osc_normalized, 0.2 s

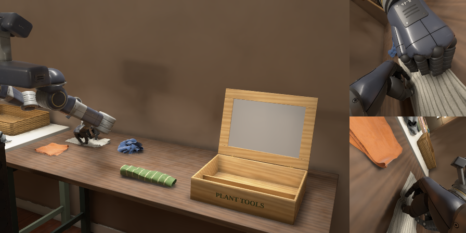R 572 72 835, 39 3 -92, -2 100 3, 13, tips 13 26 125, 15 63 126, 7 44 74, -10 40 66, -21 39 60. L 662 71 836, 17 -2 -98, -1 100 -2, 14, tips 14 -25 125, 15 -65 126, 7 -43 75, -10 -41 65, -21 -39 60. Base. Camera -999 -1355 1538, 86 45 -25, 47 -88 2

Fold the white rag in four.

[0.000, 0.000, 0.000, 0.000, 0.000, 0.000, 0.90, -0.002, 0.017, 0.000, 0.000, -0.021, 0.001, 0.000, 0.000, 0.000, 0.000, 0.000, 0.000, 0.000, 0.000, 0.000, 0.000, 0.000, 0.000, 0.000, 0.000, 0.000, 0.90, 0.000, -0.024, 0.001, 0.006, 0.019, 0.001, 0.000, 0.000, 0.000, 0.000, 0.000, 0.000, 0.000, 0.000, 0.000, 0.000, 0.000, 0.000]
